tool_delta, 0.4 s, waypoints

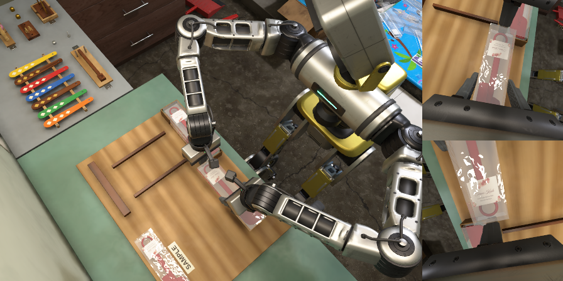R 14 991 442, 6 100 -6, -77 1 -64, 0. L 103 972 333, -31 87 38, 77 0 64, 62. Base. Camera 1065, 4 88 46, 100 -4 0

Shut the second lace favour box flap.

R511500499500502499501 L505501502500502500495 B500500500
